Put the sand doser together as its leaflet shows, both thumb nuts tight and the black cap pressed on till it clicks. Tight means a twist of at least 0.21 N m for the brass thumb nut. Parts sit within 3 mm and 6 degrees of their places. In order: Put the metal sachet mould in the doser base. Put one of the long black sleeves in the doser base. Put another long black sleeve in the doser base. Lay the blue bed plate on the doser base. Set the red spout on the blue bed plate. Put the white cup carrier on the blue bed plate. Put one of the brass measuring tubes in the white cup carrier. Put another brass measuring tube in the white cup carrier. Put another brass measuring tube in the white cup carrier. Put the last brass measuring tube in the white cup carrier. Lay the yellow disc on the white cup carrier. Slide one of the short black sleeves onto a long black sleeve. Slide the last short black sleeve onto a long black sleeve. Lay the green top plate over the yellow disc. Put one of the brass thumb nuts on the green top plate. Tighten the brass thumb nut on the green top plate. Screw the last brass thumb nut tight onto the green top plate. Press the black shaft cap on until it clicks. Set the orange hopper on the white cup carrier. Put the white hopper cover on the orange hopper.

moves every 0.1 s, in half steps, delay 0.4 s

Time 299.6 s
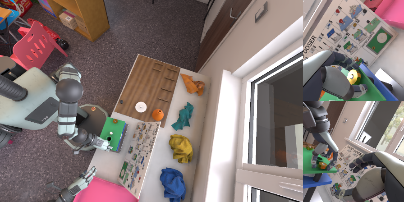C569 R438710222528576559583450525050t513508605i520571605m505571605r492534555e347649192 L453721253501600500406501535034t512482604i520437605m505435606r492466555e436621301

L493500562t493494500
L469498531t494492499
L473498489
L489500459t498499500
L498500466t500501500
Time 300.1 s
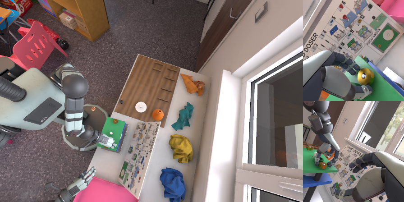C569 R438709222528575559583450525050t513508605i520571605m505571605r492534555e347649192 L459721260501600500406501535034t515486605i520439605m506440605r492466555e441620306

L498500489
Lt501501500
hold
L500498503
hold
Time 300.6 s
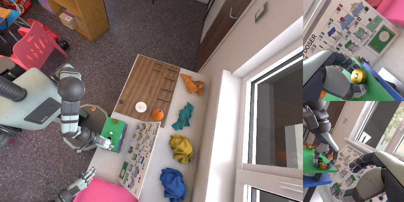C569 R438710222528575559583450525050t513508605i520571605m505571605r492534555e347649192 L455721256501600500406501535031t512482604i520439605m506439605r492466555e438620304

hold
L500498500
hold
hold
hold
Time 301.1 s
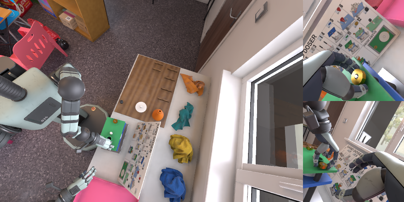C569 R438709222528575559583450525050t513508605i520571605m505571605r492534555e347649192 L455721256501600500406501535031t513483604i520439605m506439605r492466555e438620303

L478500503
L463500499
L480500477500500500500
L505500461i499503500m500508499
L530500480m500509498
L549500515m500503499
